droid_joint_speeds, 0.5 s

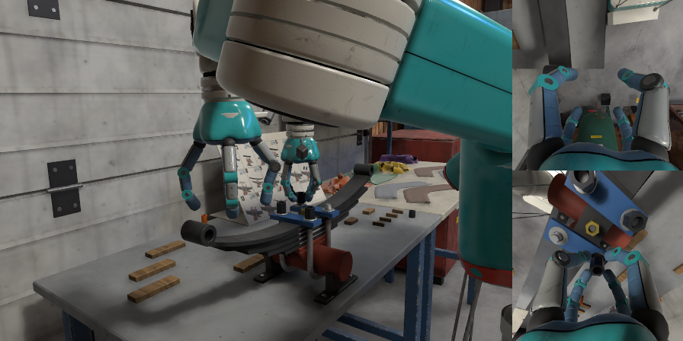R joints 91 20 -68 81 -91 95 -86, 450 11 178, 0 0 -100, 96 -28 0, 30, tips 0 -22 123, 22 0 123, 0 21 123, -22 0 123. L joints 70 89 -49 118 -74 99 -93, 375 367 257, -1 -1 -100, -78 -63 1, 77, tips 0 45 123, 45 0 123, 0 -45 123, -45 0 123. Torso joints 430. Base. Camera 77 765 381, 54 -83 -17, -84 -54 -3

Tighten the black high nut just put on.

[0.01, 0.00, -0.03, 0.00, 0.01, -0.02, -2.16, 0.76, 0.000, 0.000, 0.000, 0.000, 0.000, 0.000, 0.000, 0.000, 0.000, 0.000, 0.000, 0.000, 0.00, 0.00, 0.00, 0.00, 0.00, 0.00, 0.00, 0.39, 0.000, 0.000, 0.000, 0.000, 0.000, 0.000, 0.000, 0.000, 0.000, 0.000, 0.000, 0.000, 0.000, 0.000, 0.000, 0.000]
